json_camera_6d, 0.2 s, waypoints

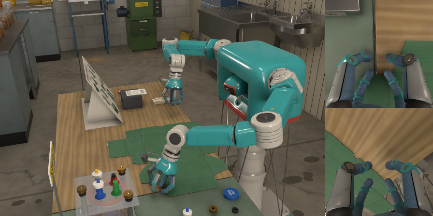R 51 -29 1663, -10 96 26, 98 6 17, 38, tips 0 -26 123, 26 0 123, 0 26 123, -26 0 123. L -16 286 1176, -33 89 32, -81 -44 38, 36, tips 0 26 123, 26 0 123, 0 -24 122, -24 0 122. Base. Camera 777, -3 -90 -43
{"right": {"position": [0.051, -0.029, 1.663], "rotation": [-0.148, -0.270, 0.952, 0.984, 0.059, 0.170], "gripper": 0.038, "thumb": [0.000, -0.026, 0.123], "index": [0.026, 0.000, 0.123], "middle": [0.000, 0.026, 0.123], "ring": [-0.026, 0.000, 0.123]}, "left": {"position": [-0.016, 0.286, 1.176], "rotation": [-0.475, 0.135, -0.870, -0.815, -0.441, 0.376], "gripper": 0.036, "thumb": [0.000, 0.026, 0.123], "index": [0.026, 0.000, 0.123], "middle": [0.000, -0.024, 0.122], "ring": [-0.024, 0.000, 0.122]}, "base": [0.000, 0.000, 0.000]}

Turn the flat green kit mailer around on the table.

{"right": {"position": [0.051, -0.029, 1.663], "rotation": [-0.148, -0.270, 0.951, 0.984, 0.059, 0.170], "gripper": 0.038, "thumb": [0.000, -0.026, 0.123], "index": [0.026, 0.000, 0.123], "middle": [0.000, 0.026, 0.123], "ring": [-0.027, 0.000, 0.123]}, "left": {"position": [0.025, 0.288, 1.176], "rotation": [-0.392, 0.179, -0.903, -0.874, -0.378, 0.304], "gripper": 0.042, "thumb": [0.000, 0.026, 0.123], "index": [0.026, 0.000, 0.123], "middle": [0.000, -0.030, 0.124], "ring": [-0.028, 0.000, 0.123]}, "base": [0.000, 0.000, 0.000]}
